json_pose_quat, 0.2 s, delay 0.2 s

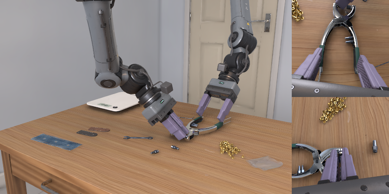R 218 -135 23, 66 16 -74, -6 -96 -27, 10. L 253 29 36, -21 -65 -73, -95 31 0, 72. Base. Camera 525 -923 366, -46 85 -27, 88 47 -1
{"right": {"position": [0.218, -0.135, 0.023], "rotation": [0.116, -0.928, 0.075, -0.345], "gripper": 0.010}, "left": {"position": [0.253, 0.029, 0.036], "rotation": [0.298, 0.546, -0.753, 0.216], "gripper": 0.072}, "base": [0.000, 0.000, 0.000]}

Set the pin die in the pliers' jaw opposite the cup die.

{"right": {"rotation": [0.110, -0.930, 0.073, -0.344], "gripper": 0.025}, "left": {"position": [0.248, 0.034, 0.021], "rotation": [0.287, 0.550, -0.756, 0.208]}}
